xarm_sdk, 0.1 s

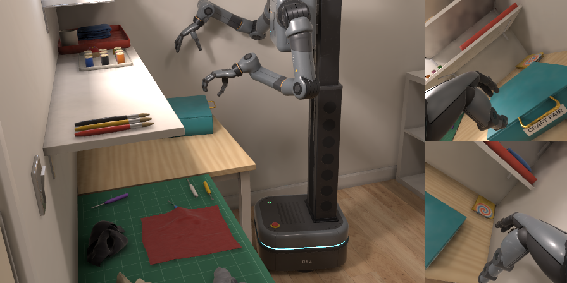R 532 -290 1094, 0 0 -100, 100 0 0, 96, tips 17 -13 122, 29 106 124, 6 107 125, -18 107 121. L 421 39 956, 45 4 -89, -89 -7 -46, 56, tips 17 -12 124, 27 -83 125, 6 -86 125, -16 -83 121. Base. Camera 422 2197 1581, 1 -93 -38, -100 2 -6
right.set_servo_cartesian([532.4, -290.2, 1093.8, -180.0, 0.0, 90.0])
right.set_gripper_position(850)
right.move_thumb(16.8, -12.7, 121.9)
right.move_index(29.1, 105.9, 123.5)
right.move_middle(5.6, 107.0, 124.6)
right.move_ring(-18.0, 106.8, 121.1)
left.set_servo_cartesian([421.1, 38.9, 956.1, -152.9, -0.1, -85.4])
left.set_gripper_position(495)
left.move_thumb(17.1, -12.2, 123.5)
left.move_index(26.9, -83.4, 124.8)
left.move_middle(5.6, -85.9, 124.5)
left.move_ring(-15.8, -82.9, 120.9)
base.move(0.0, 0.0, 0.0)

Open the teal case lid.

right.set_servo_cartesian([532.4, -289.8, 1093.9, -180.0, 0.0, 90.0])
left.set_servo_cartesian([408.4, 13.5, 941.3, -150.4, -0.4, -85.0])
left.set_gripper_position(446)
left.move_thumb(17.1, -14.2, 123.5)
left.move_index(26.9, -79.4, 124.8)
left.move_middle(5.6, -80.9, 124.5)
left.move_ring(-15.9, -79.9, 120.9)
